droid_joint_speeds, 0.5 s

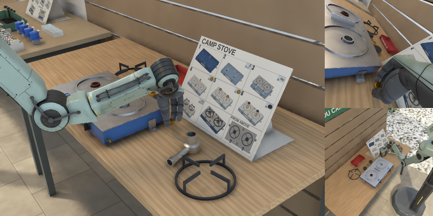R joints 28 25 84 35 -94 -63, 635 -150 868, 0 1 -100, 73 68 0, 17, tips 20 38 148, 27 74 150, 5 75 150, -16 69 145. Torso joints 662. Base. Camera -78 -1112 1558, 51 72 -47, 79 -61 -6

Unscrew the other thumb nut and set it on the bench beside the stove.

[0.01, -0.01, -0.12, -0.01, 0.11, -0.08, 0.84, -0.004, -0.035, 0.010, 0.000, 0.024, 0.008, -0.002, 0.015, 0.005, 0.000, 0.000, 0.000, 0.000, 0.000, 0.000, 0.000]
